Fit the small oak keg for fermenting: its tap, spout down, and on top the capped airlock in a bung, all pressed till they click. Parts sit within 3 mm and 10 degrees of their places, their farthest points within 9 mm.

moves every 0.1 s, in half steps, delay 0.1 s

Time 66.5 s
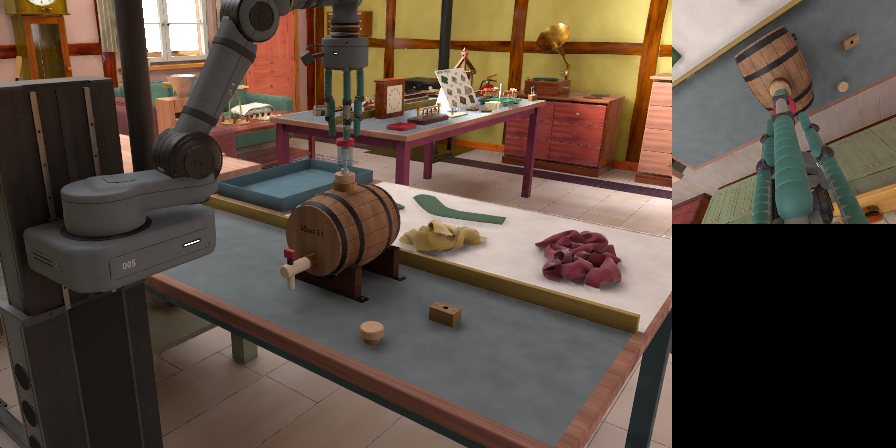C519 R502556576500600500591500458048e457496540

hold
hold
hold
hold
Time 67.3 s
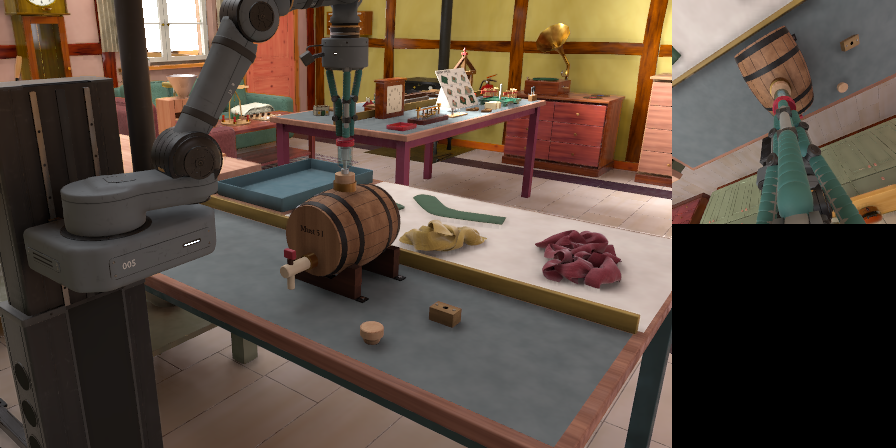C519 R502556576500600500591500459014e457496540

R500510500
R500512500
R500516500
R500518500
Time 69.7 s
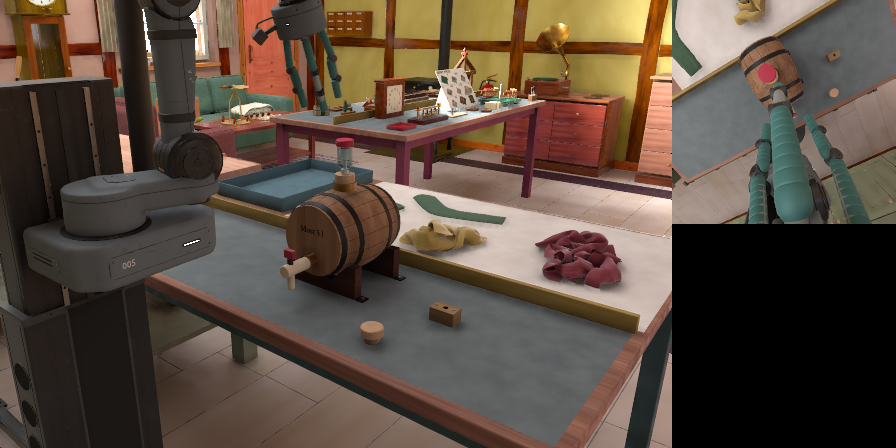C519 R489537561523596517589486457070e427486515

hold
hold
hold
hold
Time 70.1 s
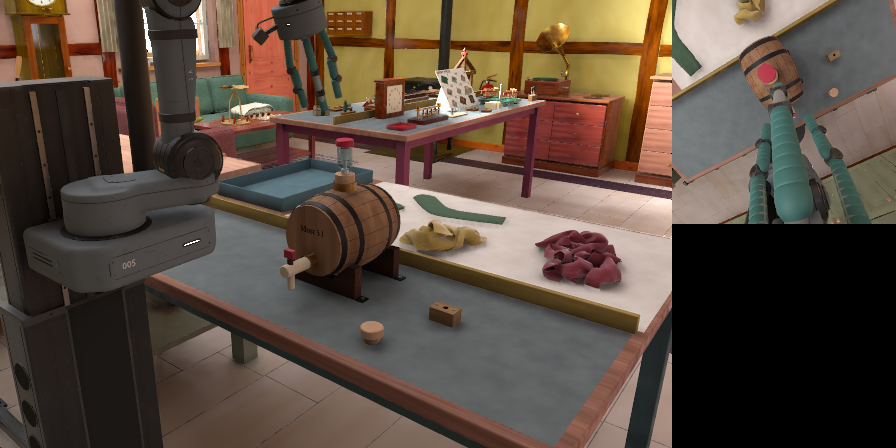C519 R489537561523596517589486457070e427486515

hold
hold
hold
hold
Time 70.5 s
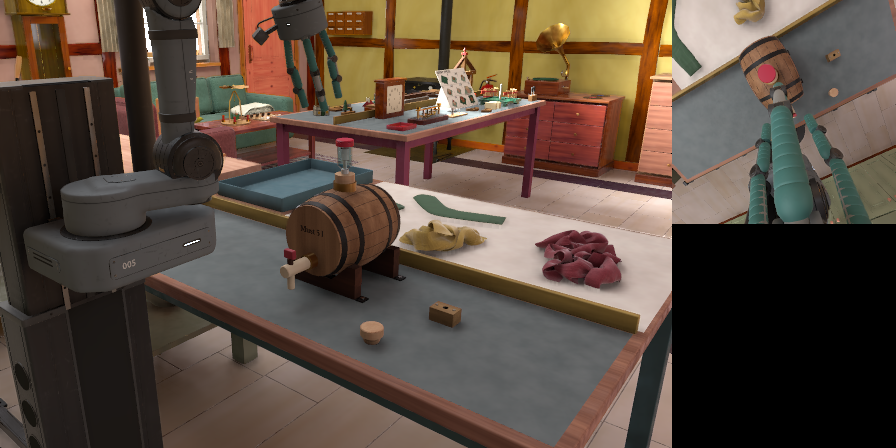C519 R489537561523596517589486457070e427486515

done
